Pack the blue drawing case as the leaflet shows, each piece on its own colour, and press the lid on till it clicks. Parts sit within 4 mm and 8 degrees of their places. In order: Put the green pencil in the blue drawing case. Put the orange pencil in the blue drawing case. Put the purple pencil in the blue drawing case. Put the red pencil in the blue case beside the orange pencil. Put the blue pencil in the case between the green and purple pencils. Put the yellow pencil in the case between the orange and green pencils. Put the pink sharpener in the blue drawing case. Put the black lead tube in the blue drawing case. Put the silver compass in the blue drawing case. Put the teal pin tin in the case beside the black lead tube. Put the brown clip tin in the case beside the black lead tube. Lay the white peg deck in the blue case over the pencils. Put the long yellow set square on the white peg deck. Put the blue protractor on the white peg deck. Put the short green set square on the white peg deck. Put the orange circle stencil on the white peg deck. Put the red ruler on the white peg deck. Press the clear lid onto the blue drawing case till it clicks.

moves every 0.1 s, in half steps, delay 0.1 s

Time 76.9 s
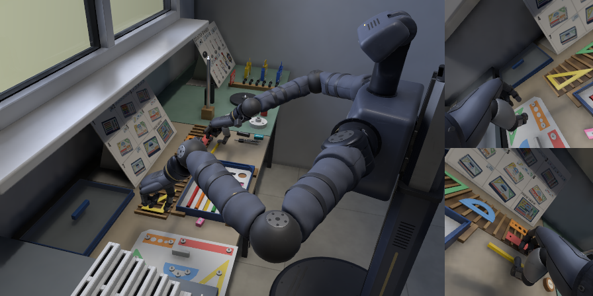C531 R500697586484599505406483530008t517531607i518564608m507544574r490540566l478539560e601640615 L463671454500600500597500476016t515475624i515431625m506457574r490460566l479461559e529624379

hold
hold
R502506500500502500500
R502512500500504500500
R502516500500504500500
R501520498
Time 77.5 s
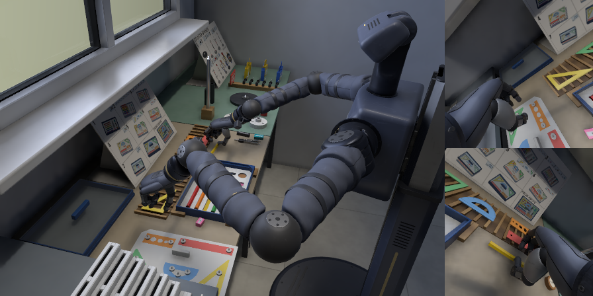C531 R500699586484598506407483532008t517531607i518564608m507544574r490540566l478539560e601640615 L463671454500600500597500476016t515475624i515431625m506457574r490460566l479461559e529624379

R501522498500502500500e497506497
R500520500
R500516502
R500512502
R500506500
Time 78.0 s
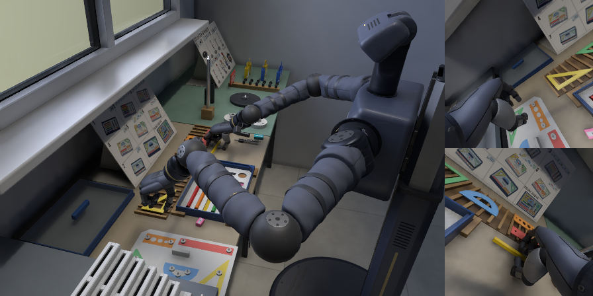C531 R501704586484598506407483533008t517531606i518564608m507544574r490540566l478539560e601643614 L463671454500600500597500476016t515475624i515431625m506457574r490460566l479461559e529624379

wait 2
Rt500503500i500496500
Rt500504500i500495500
Ri500495500
Ri501495500
Rt501502500i501495500
